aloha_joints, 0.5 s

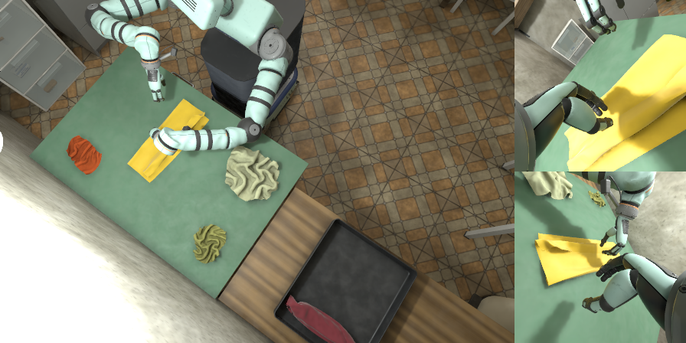R joints 111 56 -51 123 113 -112 97, 517 -41 103, -6 -3 -100, 87 48 -7, 45, tips 13 10 104, 18 68 105, 4 68 105. L joints 98 41 -37 72 127 -106 -8, 659 57 43, 0 1 -100, 0 100 1, 14, tips 13 -26 104, 18 -53 105, 3 -53 105. Torso joints 39. Base. Camera 798 600 1245, -20 -15 -97, -57 82 -1
[1.702, 0.708, -0.641, 1.259, 2.213, -1.856, -0.137, 0.18, 0.013, -0.026, 0.104, 0.018, -0.053, 0.105, 0.003, -0.053, 0.105, 1.930, 0.979, -0.885, 2.143, 1.973, -1.949, 1.695, 0.55, 0.013, 0.010, 0.104, 0.018, 0.068, 0.105, 0.004, 0.068, 0.105, 0.039, 0.000, 0.000, 0.000]

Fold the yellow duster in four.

[1.676, 0.720, -0.636, 1.311, 2.225, -1.850, -0.134, 0.19, 0.013, -0.026, 0.105, 0.018, -0.053, 0.105, 0.003, -0.053, 0.105, 1.867, 1.046, -0.818, 2.169, 1.994, -1.949, 1.623, 0.56, 0.013, 0.010, 0.104, 0.018, 0.068, 0.105, 0.003, 0.067, 0.105, 0.038, 0.000, 0.000, 0.000]
